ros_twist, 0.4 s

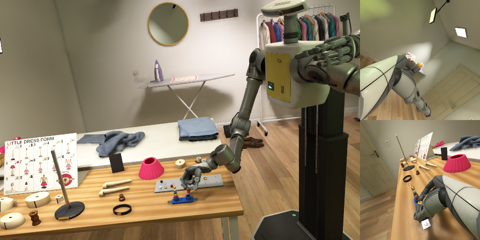R 629 100 797, 55 54 -64, 71 -71 1, 2, tips 18 38 122, 19 64 124, 7 47 72, -11 45 64. L 329 529 1380, 97 -19 -11, -20 -98 -9, 104, tips 9 10 133, 25 -112 135, 6 -113 135, -11 -113 131. Base. Camera 800 1211 1481, -15 -94 -30, -97 20 -13

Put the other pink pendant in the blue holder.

right_twist: {linear: {x: 0.009, y: 0.010, z: -0.018}, angular: {x: -0.04, y: -0.03, z: 0.00}}
right_gripper: {position: 0.000}
right_thumb: {thumb_x: 0.000, thumb_y: 0.000, thumb_z: 0.000}
right_index: {index_x: 0.000, index_y: 0.000, index_z: 0.000}
right_middle: {middle_x: 0.000, middle_y: 0.000, middle_z: 0.000}
right_ring: {ring_x: 0.000, ring_y: 0.000, ring_z: 0.000}
left_twist: {linear: {x: 0.000, y: 0.000, z: 0.000}, angular: {x: 0.00, y: 0.00, z: 0.00}}
left_gripper: {position: 0.104}
left_thumb: {thumb_x: 0.000, thumb_y: 0.000, thumb_z: 0.000}
left_index: {index_x: 0.000, index_y: 0.000, index_z: 0.000}
left_middle: {middle_x: 0.000, middle_y: 0.000, middle_z: 0.000}
left_ring: {ring_x: 0.000, ring_y: 0.000, ring_z: 0.000}
cmd_vel: {linear: {x: 0.000, y: 0.000}, angular: {z: 0.000}}
